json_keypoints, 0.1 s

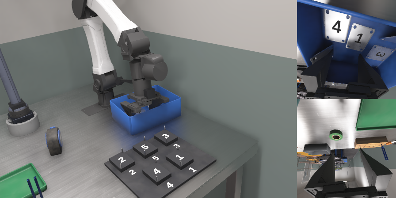R 306 -302 123, 64 4 -77, -13 99 -6, 75. L 267 310 23, 14 -4 -99, 13 99 -2, 75. Camera 910 -135 476, -71 54 -45, 63 77 -8
{"right": {"points": [229.5, -306.2, 214.5, 312.8, -348.5, 125.4, 300.1, -254.6, 119.6]}, "left": {"points": [251.2, 314.4, 142.0, 273.5, 356.9, 22.3, 261.5, 263.0, 24.2]}}

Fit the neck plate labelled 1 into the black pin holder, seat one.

{"right": {"points": [229.5, -306.2, 214.5, 312.8, -348.4, 125.5, 300.0, -254.5, 119.6]}, "left": {"points": [251.6, 313.2, 142.0, 273.8, 355.7, 22.3, 261.9, 261.8, 24.2]}}
